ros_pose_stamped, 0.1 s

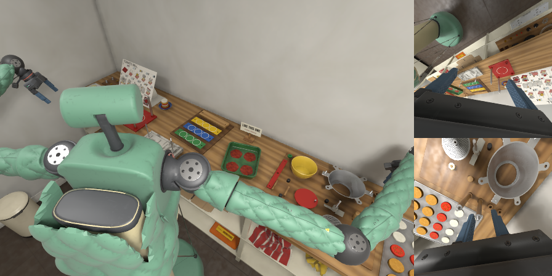R 271 -1108 236, 0 1 -100, 97 25 1, 36. L 519 637 425, 12 -41 -91, 96 29 0, 110. Base. Camera -393 -363 1098, 71 10 -70, 13 -99 -1
right_pose: {position: {x: 0.2709, y: -1.1078, z: 0.2358}, orientation: {x: -0.611, y: -0.792, z: -0.006, w: 0.002}}
right_gripper: {position: 0.0362}
left_pose: {position: {x: 0.5193, y: 0.6368, z: 0.4252}, orientation: {x: 0.583, y: 0.782, z: -0.131, w: 0.174}}
left_gripper: {position: 0.1100}
base: {forward: 0.0000, left: 0.0000, turn_left: 0.000}

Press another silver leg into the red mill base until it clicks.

right_pose: {position: {x: 0.2611, y: -1.1319, z: 0.2334}, orientation: {x: -0.616, y: -0.788, z: 0.001, w: 0.001}}
left_pose: {position: {x: 0.5194, y: 0.6369, z: 0.4252}, orientation: {x: 0.583, y: 0.783, z: -0.131, w: 0.174}}
